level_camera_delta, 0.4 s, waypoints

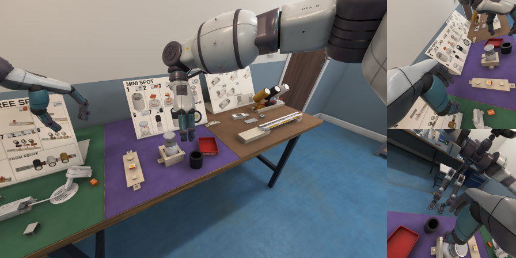R -23 289 424, 1 100 0, 5 0 -100, 61, tips 21 17 153, 33 98 155, 9 98 154. L -405 231 396, 0 100 -1, -41 -1 -91, 58, tips 21 -19 153, 33 -97 154, 9 -98 154. Base. Camera 1260, 0 56 83, 100 0 0

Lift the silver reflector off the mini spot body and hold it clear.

R465489513500582500499t500500500i500500500m500500500 L501500500500500500501t500501500i500500501m500500500 B500500500
